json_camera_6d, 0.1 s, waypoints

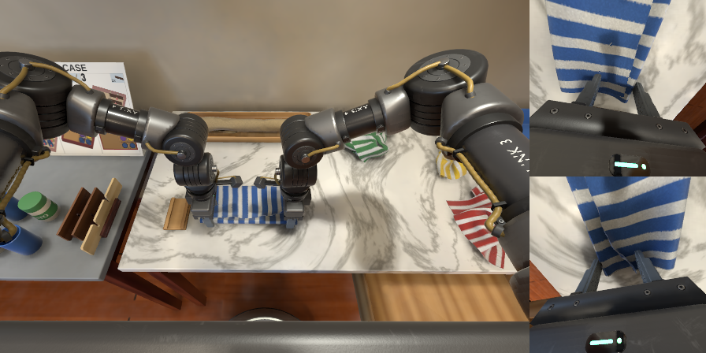R 71 106 693, 0 58 82, 0 -82 58, 59. L -152 105 694, -1 58 81, 0 81 -58, 57. Base. Head 0 54. Camera 1460, 0 -58 -81
{"right": {"position": [0.071, 0.106, 0.693], "rotation": [-1.000, 0.000, 0.004, 0.002, -0.817, 0.576], "gripper": 0.059}, "left": {"position": [-0.152, 0.105, 0.694], "rotation": [1.000, 0.002, 0.005, 0.002, 0.815, -0.579], "gripper": 0.057}, "base": [0.000, 0.000, 0.000], "head": [0.001, 0.950]}

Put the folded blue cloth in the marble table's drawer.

{"right": {"position": [0.071, 0.105, 0.697], "rotation": [-1.000, -0.001, 0.000, 0.001, -0.814, 0.581], "gripper": 0.056}, "left": {"position": [-0.153, 0.103, 0.698], "rotation": [1.000, 0.000, 0.002, 0.002, 0.814, -0.580], "gripper": 0.053}, "base": [0.001, 0.000, 0.000], "head": [0.004, 0.950]}
